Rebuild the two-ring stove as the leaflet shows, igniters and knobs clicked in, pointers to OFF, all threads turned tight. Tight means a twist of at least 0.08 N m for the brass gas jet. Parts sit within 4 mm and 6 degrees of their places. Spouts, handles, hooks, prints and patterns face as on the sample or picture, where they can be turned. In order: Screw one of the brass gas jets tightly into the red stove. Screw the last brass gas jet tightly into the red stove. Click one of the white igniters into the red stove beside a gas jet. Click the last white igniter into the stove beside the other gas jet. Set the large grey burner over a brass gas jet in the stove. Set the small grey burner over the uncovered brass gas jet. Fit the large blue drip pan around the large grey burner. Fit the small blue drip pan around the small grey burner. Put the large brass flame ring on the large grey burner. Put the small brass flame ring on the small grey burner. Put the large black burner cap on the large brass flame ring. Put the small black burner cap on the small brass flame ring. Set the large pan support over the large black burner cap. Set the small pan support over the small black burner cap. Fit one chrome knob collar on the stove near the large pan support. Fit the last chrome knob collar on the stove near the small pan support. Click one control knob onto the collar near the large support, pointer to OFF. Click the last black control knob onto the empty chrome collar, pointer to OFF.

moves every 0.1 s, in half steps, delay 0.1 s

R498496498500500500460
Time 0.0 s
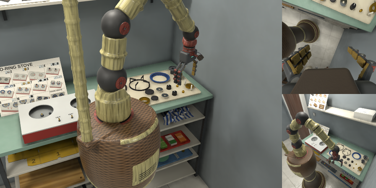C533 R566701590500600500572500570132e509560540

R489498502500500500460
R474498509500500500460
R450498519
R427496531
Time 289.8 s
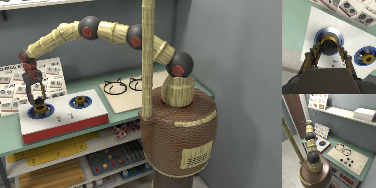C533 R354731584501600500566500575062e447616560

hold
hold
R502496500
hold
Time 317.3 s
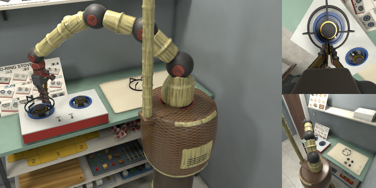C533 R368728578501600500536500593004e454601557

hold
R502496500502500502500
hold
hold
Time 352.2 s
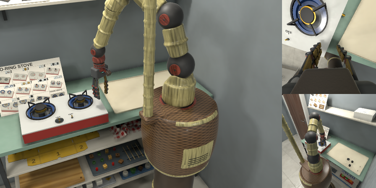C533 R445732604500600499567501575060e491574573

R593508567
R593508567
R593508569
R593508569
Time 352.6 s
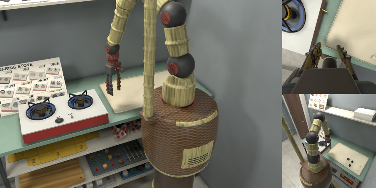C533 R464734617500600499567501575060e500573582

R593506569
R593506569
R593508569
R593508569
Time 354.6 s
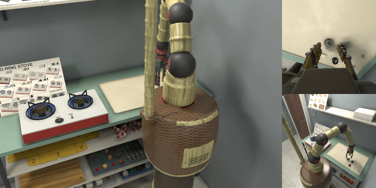C533 R537752672500600499567501575060e541592619

hold
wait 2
R497498496
hold
R497498496
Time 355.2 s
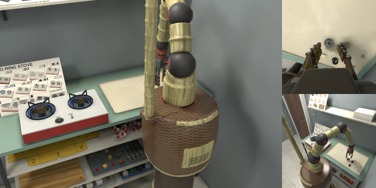C533 R536752672500600499567500575060e541592619

hold
hold
R500496498
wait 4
R500512498502500500500
R500528500
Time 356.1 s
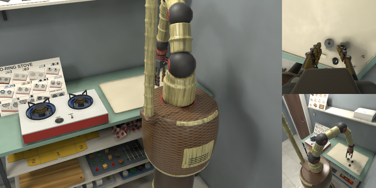C533 R536752672500600500567500575060e541592619

R500542498
R498544498
R499538496
R500528498
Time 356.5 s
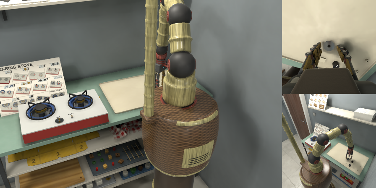C533 R536759672500600500567500575060e540598623

R502516498
R499508496
R500500498
hold
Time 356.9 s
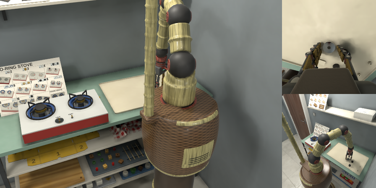C533 R536764672500600500567500575060e540601625

R500498498500500500479
hold
hold
hold
hold
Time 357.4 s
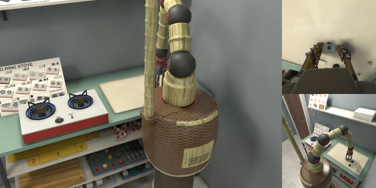C533 R536764672500600500567500575059e540602625

hold
hold
hold
R500496498500500500492
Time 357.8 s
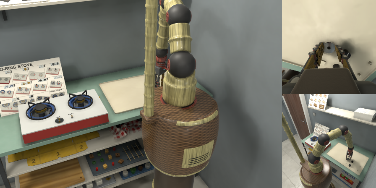C533 R536764672500600500567500575046e540602625

hold
hold
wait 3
R499482496
R495466493
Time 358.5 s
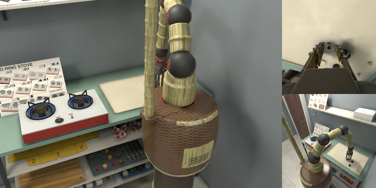C533 R536764672500600500567500575046e540602625

R476454480
R454456459500500500500
R431458443
R417462433
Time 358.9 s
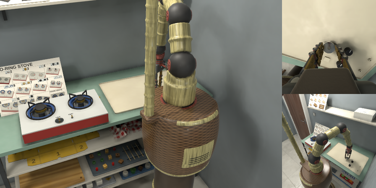C533 R530756667500600501567499575046e537595620

R410468428
R410470426
R410472426
R412472426
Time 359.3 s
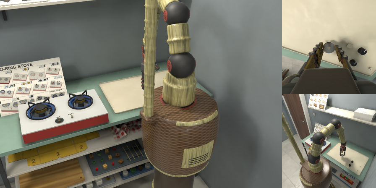C533 R512750653501600501567499575046e526587611

R412474426
R412474426
R410474426
R412474426
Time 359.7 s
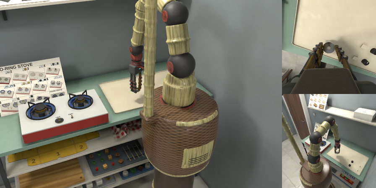C533 R496746641500600501567499575046e515581601

R412472426
R412472426
R412472428
R412474428
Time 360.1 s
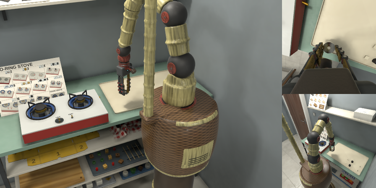C533 R477741626500600501567499575046e505577590

R412474428
R410472428
R408470429
R410472426
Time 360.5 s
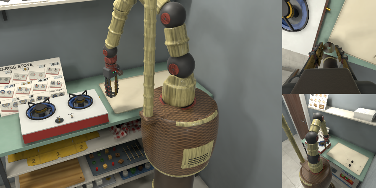C533 R459736612500600501567499575046e497575579

R412472426
R412472428
R410472428
R410474428500500500500
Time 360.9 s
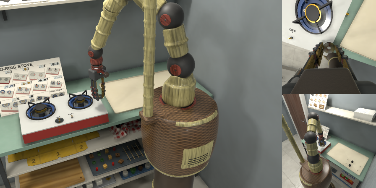C533 R438730595500600501567499575046e490573568

R410474428
R410474428
R410484426
R412494428
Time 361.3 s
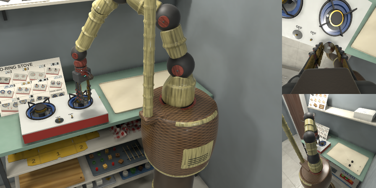C533 R420726581501600501567498575046e482574559

R422518436
R436536448
R462550466
R483546483
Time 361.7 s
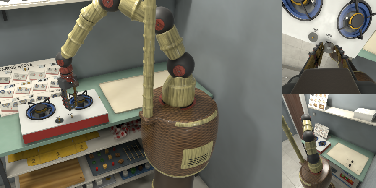C533 R406729570501600501567498575046e472581553

R497532494
R502516500
hold
hold
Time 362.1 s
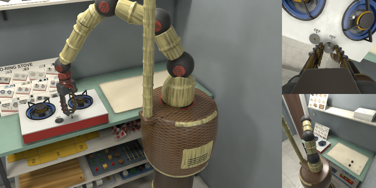C533 R403737568500600501567499575046e468586552

hold
hold
hold
R504496499
R506496501
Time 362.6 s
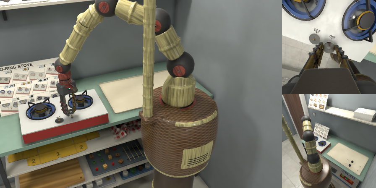C533 R403737568500600501567499575046e468587552

hold
hold
hold
hold
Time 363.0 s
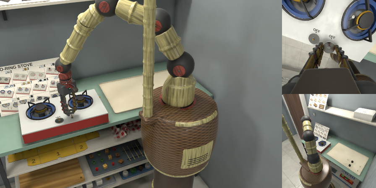C533 R403737568500600501567499575046e468586553

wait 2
R506510499
R508524499498500500500
R508534499
R502530500
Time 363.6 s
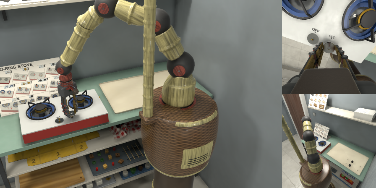C533 R404741568500600500567500575046e467588553

R504524499
R504514497500500502500
R504506497
R504504497
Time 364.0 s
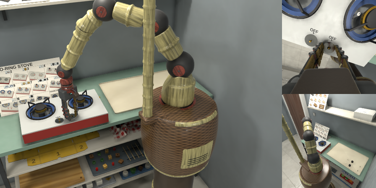C533 R403746568500600500567500574046e465592554

R502502500
R502500500
hold
hold
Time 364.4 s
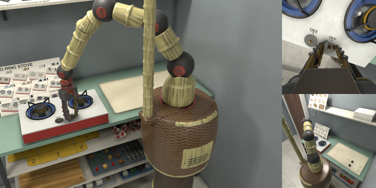C533 R403747568500600500567500575046e464593554

hold
R504496499500500500510
hold
hold
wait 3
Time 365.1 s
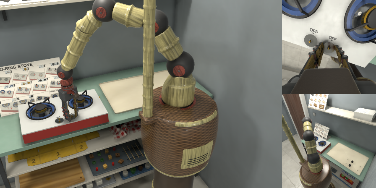C533 R403747568500600500567500574046e464593554

hold
hold
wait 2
R502476500
R504456499500500500491
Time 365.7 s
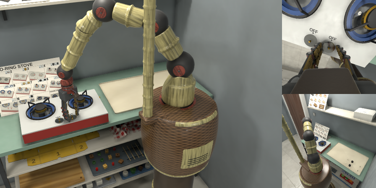C533 R404747568500600500567500574056e464593554

R513434506
R531430513
R556438531
R581454545
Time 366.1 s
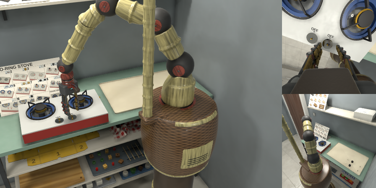C533 R405738569500600500567500575056e470585554

R599476556
R602490559
R604502559
R603504557
